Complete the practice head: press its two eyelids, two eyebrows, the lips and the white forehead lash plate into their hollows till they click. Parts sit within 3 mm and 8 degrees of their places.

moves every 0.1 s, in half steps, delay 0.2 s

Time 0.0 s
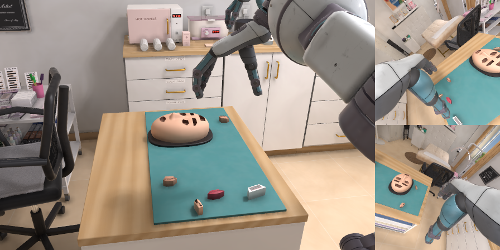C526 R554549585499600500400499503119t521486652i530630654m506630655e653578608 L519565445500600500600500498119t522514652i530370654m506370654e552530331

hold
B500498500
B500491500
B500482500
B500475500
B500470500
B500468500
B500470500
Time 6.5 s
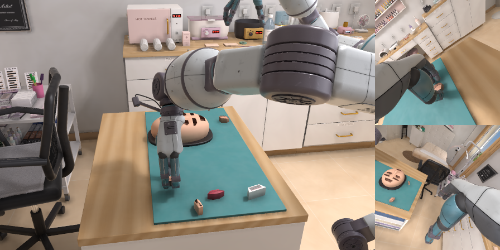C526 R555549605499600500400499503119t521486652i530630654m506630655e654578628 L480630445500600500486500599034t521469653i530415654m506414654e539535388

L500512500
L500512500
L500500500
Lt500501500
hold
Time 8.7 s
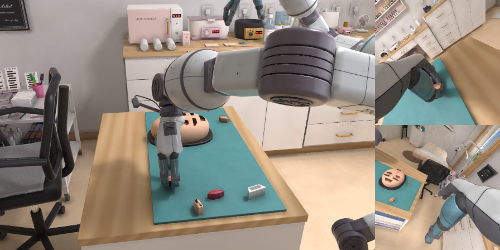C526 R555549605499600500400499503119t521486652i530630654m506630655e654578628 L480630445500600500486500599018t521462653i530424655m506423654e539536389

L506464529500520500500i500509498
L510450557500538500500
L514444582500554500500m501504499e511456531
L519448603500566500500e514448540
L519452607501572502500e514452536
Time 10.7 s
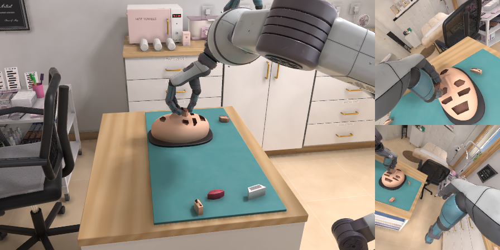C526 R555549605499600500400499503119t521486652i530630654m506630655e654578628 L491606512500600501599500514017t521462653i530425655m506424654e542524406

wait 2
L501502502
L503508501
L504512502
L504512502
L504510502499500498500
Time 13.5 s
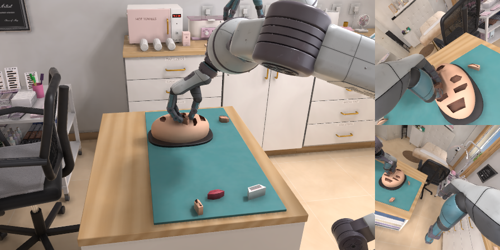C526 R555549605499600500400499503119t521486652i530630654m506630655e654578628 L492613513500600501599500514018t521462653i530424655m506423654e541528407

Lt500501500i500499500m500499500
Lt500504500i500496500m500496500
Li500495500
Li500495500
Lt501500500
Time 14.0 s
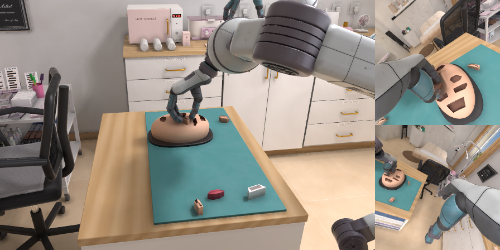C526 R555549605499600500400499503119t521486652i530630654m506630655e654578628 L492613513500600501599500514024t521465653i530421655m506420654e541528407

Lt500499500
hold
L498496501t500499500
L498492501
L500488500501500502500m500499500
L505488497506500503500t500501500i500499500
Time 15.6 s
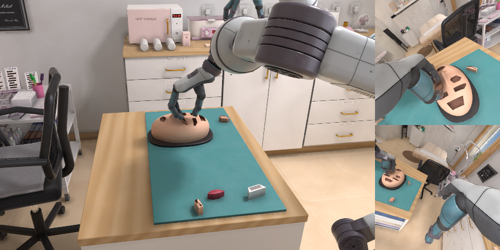C526 R555549605499600500400499503119t521486652i530630654m506630655e654578628 L494610513499600509599500514029t521467653i530417655m506417654e541527401

L499502498t500494500i500506500m500505500
L500504500t500494500i500506500m500505500
L500504500t500494500i500506500m500505500
L500504500t500495500i500506500m500505500
L500504500t500494500i500506500m500505500
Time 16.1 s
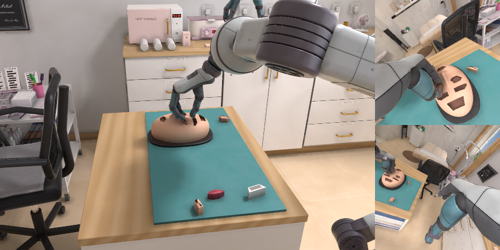C526 R555549605499600500400499503119t521486652i530630654m506630655e654578628 L494611513498600509599500514012t522459654i530427655m506425654e541527401

L500504500t500494500i500506500m500505500
L500506500t500494500i500506500m500505500
L500512500t500494499m500505500
L502518499t500498499i500503499m500501500
L503524501t500494498i499504498m500502499
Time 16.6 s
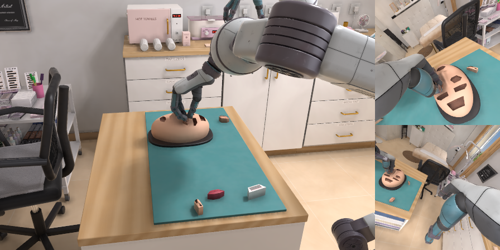C526 R555549605499600500400499503119t521486652i530630654m506630655e654578628 L493611512498600509599501514000t522451654i530435655m506432654e541527401

L503530501t500495499i499503499m500501500
L503536501
L504540500i500503499
L504542500
hold
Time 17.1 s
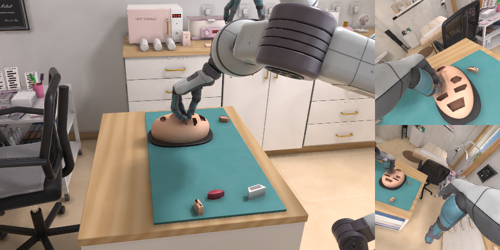C526 R556548605499600500400499503119t521486652i530630654m506630655e654578628 L493612512496599510599503514000t521450654i530436655m506434653e540528401

hold
Li500502499
hold
Lt501497498
Li500502499
L506520503498504497500t500499499i500499500m500498501
L509480507497510499500t500508500i500491501m500490501e507480496
L518458519498526501500t500517501i500482502m500485501e511470487
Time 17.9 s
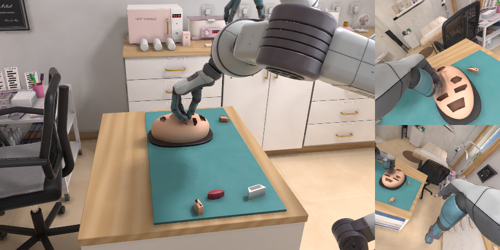C526 R556548605499600500400499503119t521486652i530630654m506630655e654578628 L493612512496599510599503514000t521450653i530435654m506435653e540528401

L531450533498546504500t500520500i500480500m500483500e510472482
L545472541495562503500t500514500i500487499e504492479
L546492547495568503500m500494500e499506482
L545508550495570503500t501501500e495516487
L544514551497570502500e492522491
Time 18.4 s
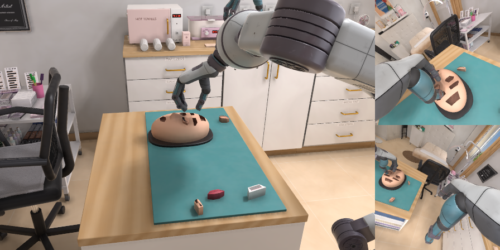C526 R555549605499600500400499503119t521486652i530630654m506630655e654578628 L500604519496600507598505479033t521469653i530415655m506416654e542524398

L548520551496570500500e489530497
L548524551496570500500e488536503
L548528551497570499500e487538510
L545532550497570499500
L545534550497570499500
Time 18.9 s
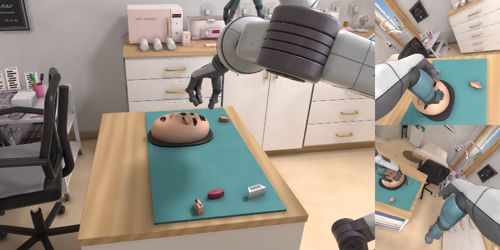C526 R555549605499600500400499503119t521486652i530630654m506630655e654578628 L512609532497600503568504427034t522469653i530414655m506415654e540531399

L544538548497568499500
L540536544499560498500e484572528
L533534536498550497500e488566530
L525530527499538498500e491556528
L519528521499528498500
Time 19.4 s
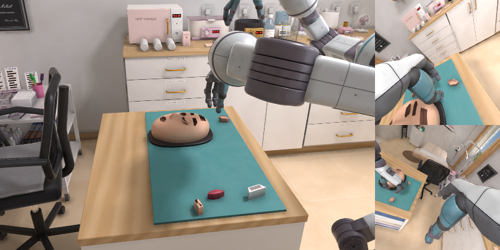C526 R555549605499600500400499503119t521486652i530630654m506630655e654578628 L523618543498600501517501402034t522469653i530414655m506415654e536546406

L514522515499518498500
L507522508499512498500
L502514503
L501506502
hold
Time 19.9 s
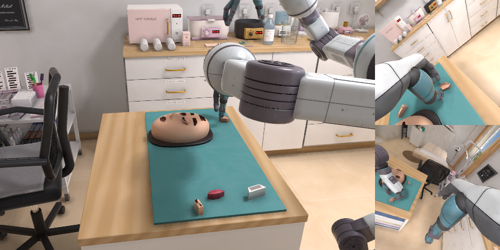C526 R555549605499600500400499503119t521486652i530630654m506630655e654578628 L527624547500600500498500400034t522469653i530414655m506415654e535555410

hold
hold
hold
L507502500
L517506502
L521512504500498500500
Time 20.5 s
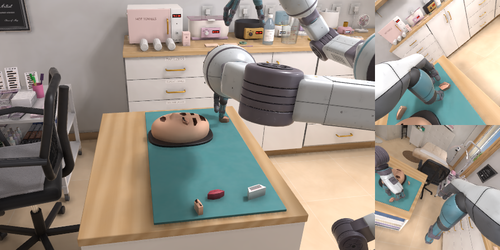C526 R555549605499600500400499503119t521486652i530630654m506630655e654578628 L527624548500600500498500400034t522469653i530414655m506415654e535555410

L518518503
L513520502e500498504
L507520500
L503512501
L500508500
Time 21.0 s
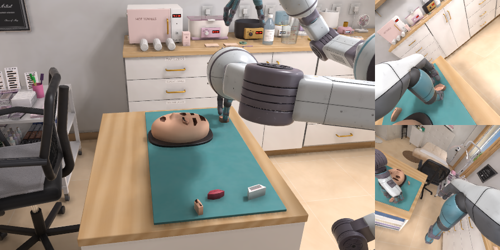C526 R555549605499600500400499503119t521486652i530630654m506630655e654578628 L531628548500600500499500400034t522469653i530414655m506415654e535555411

hold
hold
hold
L500502500t500499500i500501500m500501500
L500504500t500496500i500505500m500504500
hold
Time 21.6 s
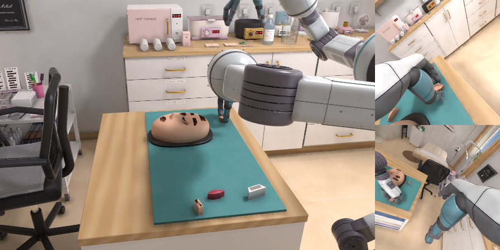C526 R555549605499600500400499503119t521486652i530630654m506630655e654578628 L531629548500600500498500400034t522469653i530414655m506415654e535555411

Lt500496500i500505500m500504500
Lt500497500i500505500m500504500
Lt500497500i500505500m500504500
Lt499497500i500505500m500504500
Lt499497500i500505500m500504500
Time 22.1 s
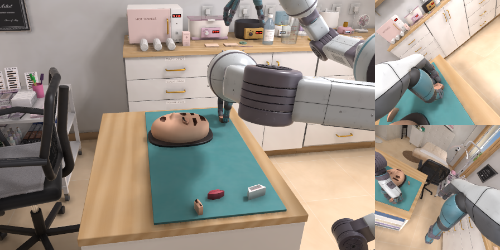C526 R555549605499600500400499503119t521486652i530630654m506630655e654578628 L531630548500600500498500400023t522464653i530421655m506421654e535556411

Lt500501500i500501500m500504500
Lt500497499i500503499m500500499
Lt501491498i499505498m500501499
Lt501486496i499507497m500502498
L499498498500498500500m500503499
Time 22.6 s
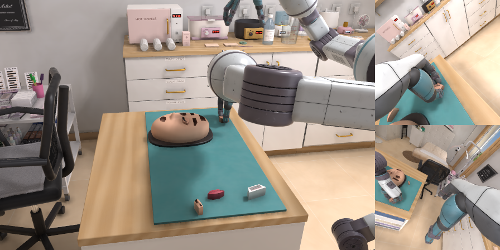C526 R555549605499600500400499503119t521486652i530630654m506630655e654578628 L531630548500600500498500400019t522464653i530425655m506424654e535556411

L493482495500490500500t501488497i500508498m500504499
L483466491500480500500i500509498
L469450486500464500500t500490498e509432483
L456448480500448500500e515412489
L446446476500438500500
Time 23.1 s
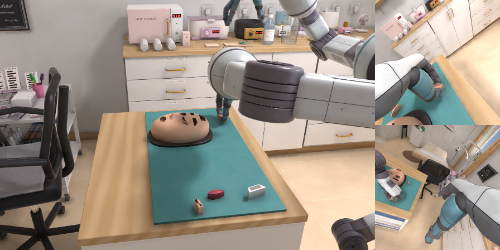C526 R555549605499600500400499503119t521486652i530630654m506630655e654578628 L529625547500600500508500400016t522461653i530425655m506424654e536549409

L445452474500434500500
L443456473500432500500
L440460473498432501500e520434511
L441462474498432501500e521440520
L442464476498432501500e517456525
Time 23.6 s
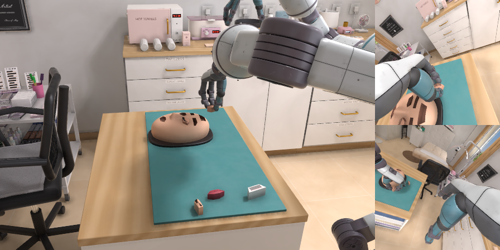C526 R555549605499600500400499503119t521486652i530630654m506630655e654578628 L515613541501600501560500420016t522461653i530426655m506424654e540530408

L443470473498430501500e503494521
L443472473498432501500e502500527
L444480475498434501500
L447484478497438502500
L457490481497446502500e498516536
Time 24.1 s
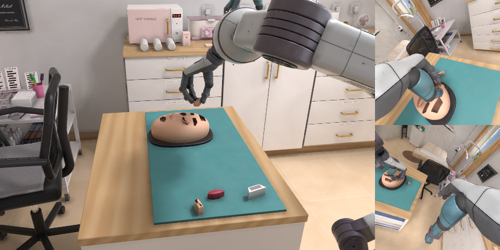C526 R555549605499600500400499503119t521486652i530630654m506630655e654578628 L501605534501600501594499467016t522461653i530426655m506424654e542525413

L465498484497454502500e486548524
L471510487498464501500e481564516
L478516490497474499500e485558514
L488518495497486499500e489546509
L495516499498492501500t500491497i500507498m500503499e492532507
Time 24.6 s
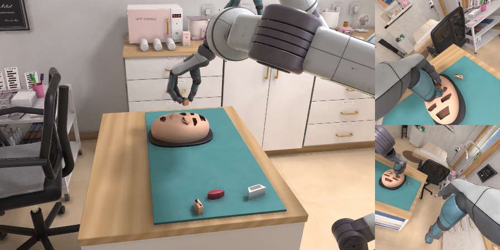C526 R555549605499600500400499503119t521486652i530630654m506630655e654578628 L490604529500600500600500508016t522461653i530426655m506424654e540535419

Lt500492498i500506498m500502499e496520500
L500504500t499493498i500505498
hold
hold
hold
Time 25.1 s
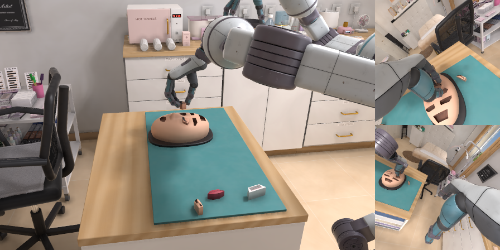C526 R555549605499600500400499503119t521486652i530630654m506630655e654578628 L489606529500600500599500514016t522461653i530426654m506424654e539539420

L500502500
L502506499500502500500e496516493
L503510501e493526495
L503514501500502500500e494528497
L504510502e495526499
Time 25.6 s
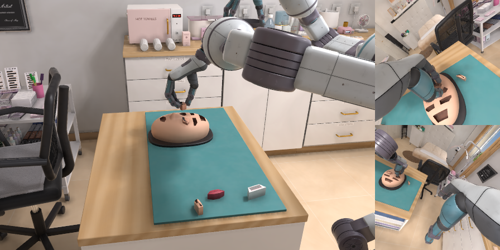C526 R555549605499600500400499503119t521486652i530630654m506630655e654578628 L490608529500600499599500513016t521461653i530426654m506424654e538542419

L504514500e494532497
L500512500e494532494
L500512500e495532499
L500512500e496528500
L501512502
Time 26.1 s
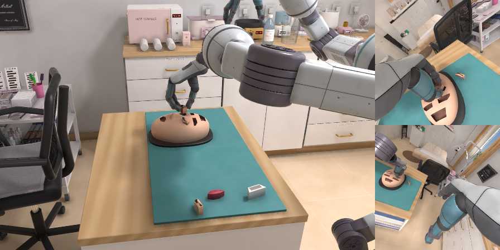C526 R555549605499600500400499503119t521486652i530630654m506630655e654578628 L490611529500600500599500512016t521461653i530426654m506424654e536549418

L500512500
L500514500
L500514500
L502516499t501491498i499506498e498518497
L501498497t501490497i499507498m500504499e500496500
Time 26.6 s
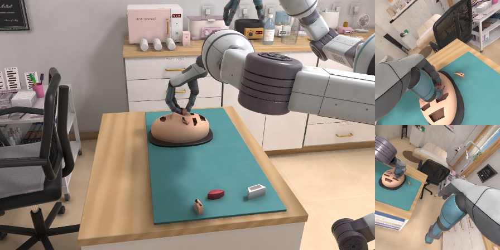C526 R555549605499600500400499503119t521486652i530630654m506630655e654578628 L490613529500600500599500512016t521461653i530425654m506424654e536552419

Le501492497
hold
L502500499t501491498
hold
hold
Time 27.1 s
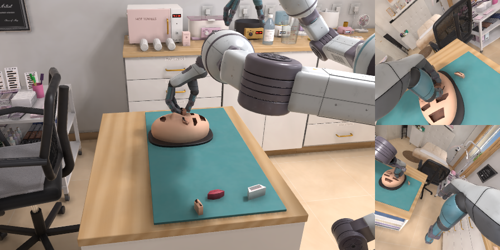C526 R555549605499600500400499503119t521486652i530630654m506630655e654578628 L490613529500600500599500512016t521461652i530425654m505423654e536552418

Lt500495499i500504499m500502499
Lt500499500i500501500m500501500
Lt500500499i500499500m500499500
Lt500501500m500499500
Li500499500m500499500
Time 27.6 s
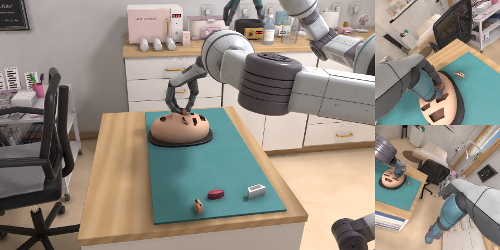C526 R555549605499600500400499503119t521486652i530630654m506630655e654578628 L490613529500600500599500512018t521462653i530424655m505423655e536552418

Lt500501500i500499500m500499500
Lt500504500i500495500m500496500
Lt500505500i500492500m500495500
Li500494500
Lt500502500
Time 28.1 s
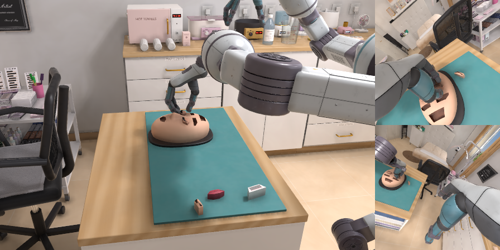C526 R555549605499600500400499503119t521486652i530630654m506630655e654578628 L490613529500600500599500512026t521466653i530420655m505418655e536552418

hold
L500498500
L500494500
L500492500
L501490502497500499500
L504490502492498498500
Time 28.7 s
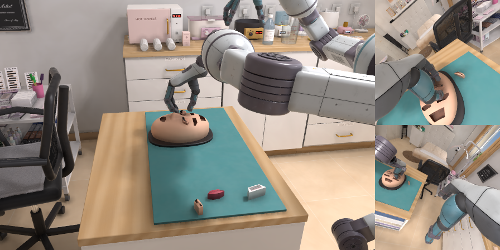C526 R555549605499600500400499503119t521486652i530630654m506630655e654578628 L490612529500600500599500512030t521467653i530416655m505416655e536552418

L507490505489496497500
L509494507488494500500
L509496507491496501500
hold
hold
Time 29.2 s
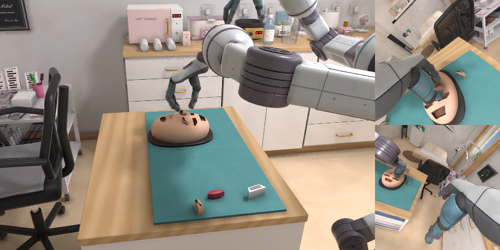C526 R555549605499600500400499503119t521486652i530630654m506630655e654578628 L492610530501600492599500515030t521467653i530416655m505416655e537550424

hold
L498502501t500497501i500503500m501504500
L498504501t500496501i500505500m501506500
L498506501t500495500i500505500
Lt500494500i500505500m500506500
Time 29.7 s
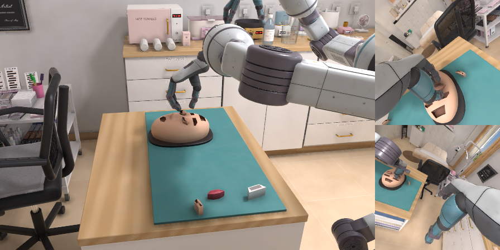C526 R555549605499600500400499503119t521486652i530630654m506630655e654578628 L492610530501600491599500515026t521465654i530419655m506420655e537550425

L500502500t500494500i500505500m500506500
L500502500i500505500m500506500
L500504500t500495500i500505500m500506500
L500504500t500495500i500505500m500506500
L500504500t500494500i500505500m500506500
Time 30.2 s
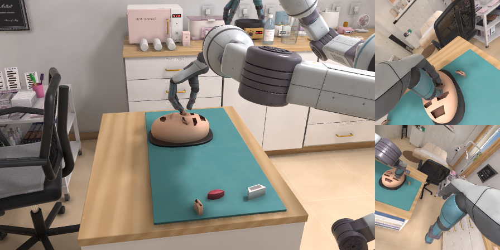C526 R555549605499600500400499503119t521486652i530630654m506630655e654578628 L491611530501600491599500515010t521458654i530426655m506428655e537550425

L500504500t500494500i500506500m500505500
L500508500t500494500i500506500
L500514500t500497499i500503499m500502499
L502520499501500497500t501493498i500506498m500503499
L503526501t501492497i500507497m500503498
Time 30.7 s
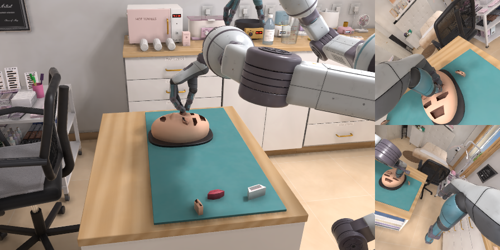C526 R555549605499600500400499503119t521486652i530630654m506630655e654578628 L491612530500600491599501515000t521450654i530433655m506435655e537551425

L503530501t501487496i499511497m500504498
L505534501t500494498i499506498m500501499e497524499
Lt500498500i499504499m500499500e497524499
Lt501499500i500503499
Lt501498499
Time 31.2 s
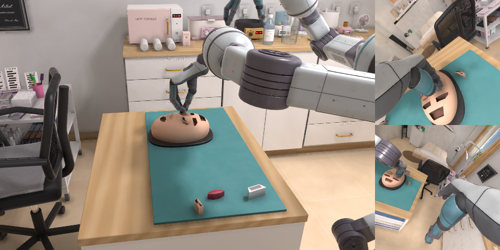C526 R556548605499600500400499503119t521486652i530630654m506630655e654578628 L491612530500600492599501516000t521447653i529433655m506437654e537552424

Lt501498499
Lm500501500
L501528502497504495500
L494506506500514496500t500502500i500499499m500496500
L486480515502528496500t500511500i500490500m500489500
L473470525505548497500t500516500i500483501m500483500
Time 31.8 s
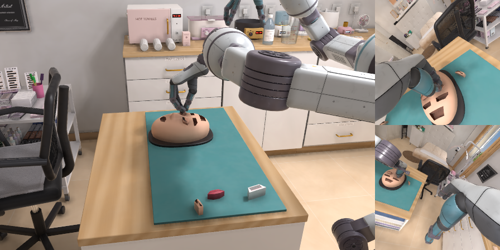C526 R555549605499600500400499503119t521486652i530630654m506630655e654578628 L491612530500600492599501512000t521449653i530434655m506436654e537553424

L465468532507562496500i500487500m500486501e494502471
L463486536507570496500e494516466
L459498538507574496500e494526478
L459514538507574496500
L461524537510570497500
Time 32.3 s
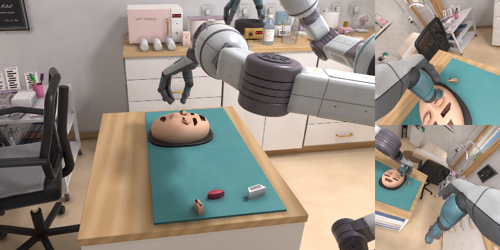C526 R555549605499600500400499503119t521486652i530630654m506630655e654578628 L483607538500600495592498460025t521464653i530419654m506419655e536555418

L469540530509558499500
L476548523507544500500
L487550517504530500500e501542509
L492548510502518499500e501532506
L495536503e501522502
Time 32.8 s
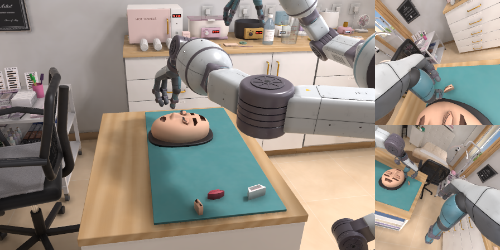C526 R555549605499600500400499503119t521486652i530630654m506630655e654578628 L476617546500600499564499424026t521465653i530419654m506419655e535568420

L498526501e502516496
L500512500503500501500
hold
hold
hold
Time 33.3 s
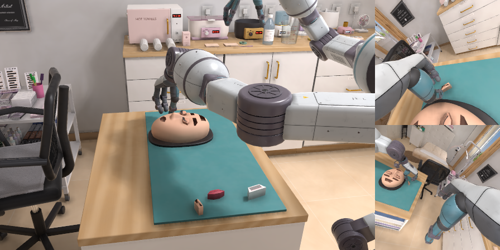C526 R555549605499600500400499503119t521486652i530630654m506630655e654578628 L475623546500600500562500421026t521465653i530419654m506419655e535571420

hold
L509504507500502500500
L517508513
L522516515500502500500
L519522512498502501500
L514526508
L507522505500502500500
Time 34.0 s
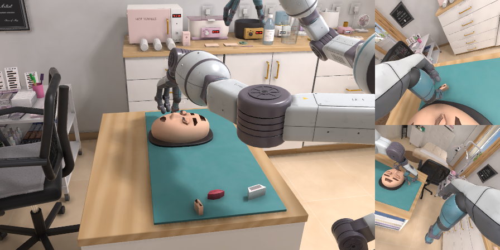C526 R555549605499600500400499503119t521486652i530630654m506630655e654578628 L478625548500600500561500421026t521465653i530419654m506419655e536573421

L504516502
L501510502
hold
hold
hold
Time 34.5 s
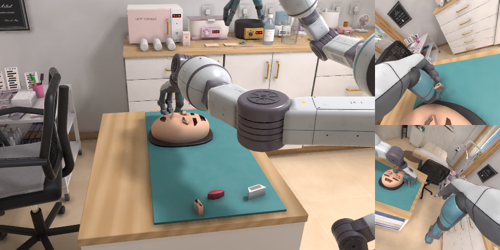C526 R555549605499600500400499503119t521486652i530630654m506630655e654578628 L480629549500600500560500420026t521465653i530419654m506419655e536575421

Lt500497500i500503500m500504500
L500502500t500496500i500504500m500505500
Li500504500m500505500
Lt500496500i500504500m500505500
Li500504500m500505500
Lt500497500i500504500m500505500
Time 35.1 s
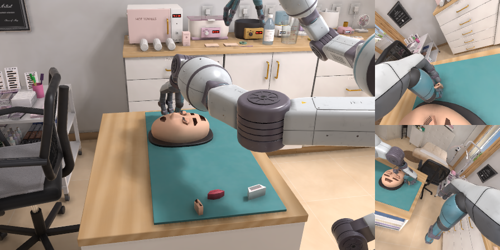C526 R555549605499600500400499503119t521486652i530630654m506630655e654578628 L480629549500600500560500420018t521461653i530422654m506424655e536575421

Lt500497500i500505500m500505500
Lt500497500i500505500m500506499
Lt500501500i500501500m500501499
Lt500496499i500502499m500501499
Lt501490497i500504498m500502499
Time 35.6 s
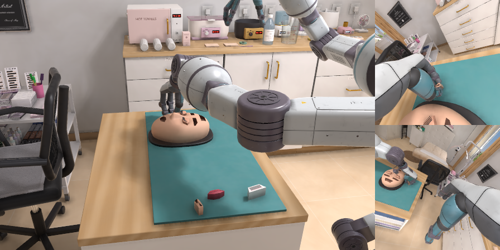C526 R555549605499600500400499503119t521486652i530630654m506630655e654578628 L480629549500600500560500420010t521459653i530428655m506430655e536575421

Lt501486496i500507497m500504498
hold
Li500507498m500505498
L500496500
L501474497500504500500e497480499
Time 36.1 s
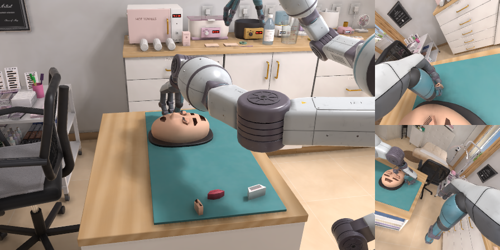C526 R555549605499600500400499503119t521486652i530630654m506630655e654578628 L480629549500600500560500420008t521457653i530428654m506429654e536575421

L504448495500514500500
L509428488500534500500
L517426481500552500500e496464481
L517432474500564500500e496466486
L522444473499570498500e499476498
